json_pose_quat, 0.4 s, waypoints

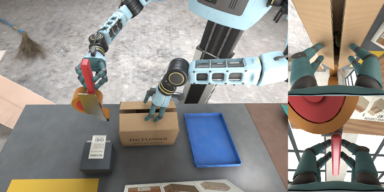R 679 -131 348, 70 71 0, -71 70 -10, 15, tips 19 -15 130, 19 16 131, -19 15 131, -19 -16 131. L 544 24 194, 25 -24 -94, 70 71 0, 66, tips 18 41 131, 19 -41 131, -19 -42 131, -19 42 131. Base. Camera 823 242 739, -45 -41 -79, -68 73 1
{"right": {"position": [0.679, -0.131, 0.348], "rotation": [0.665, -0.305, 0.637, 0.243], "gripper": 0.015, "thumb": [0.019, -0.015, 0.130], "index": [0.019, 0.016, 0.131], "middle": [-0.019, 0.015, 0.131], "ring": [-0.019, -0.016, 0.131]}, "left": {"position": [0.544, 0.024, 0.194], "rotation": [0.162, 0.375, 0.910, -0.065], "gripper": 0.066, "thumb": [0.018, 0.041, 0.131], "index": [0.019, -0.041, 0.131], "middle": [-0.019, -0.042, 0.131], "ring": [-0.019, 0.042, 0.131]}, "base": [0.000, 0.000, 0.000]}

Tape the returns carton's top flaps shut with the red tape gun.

{"right": {"position": [0.669, -0.108, 0.315], "rotation": [0.668, -0.301, 0.636, 0.241], "gripper": 0.001, "thumb": [0.019, 0.011, 0.116], "index": [0.019, -0.026, 0.101], "middle": [-0.019, -0.026, 0.101], "ring": [-0.019, 0.026, 0.102]}, "left": {"position": [0.543, 0.025, 0.175], "gripper": 0.068, "thumb": [0.019, 0.042, 0.131], "index": [0.019, -0.042, 0.131], "middle": [-0.019, -0.041, 0.131]}}
